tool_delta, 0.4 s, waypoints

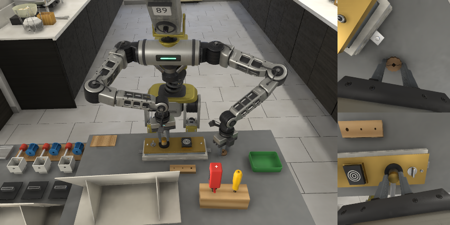R -52 859 873, 0 100 -1, -98 0 -18, 26. L 239 935 852, 0 100 0, 86 0 51, 38. Base. Camera 948, -2 62 78, 100 3 0

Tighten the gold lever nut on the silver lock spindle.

R499500500499500604474 L500500500500500500490 B500500500
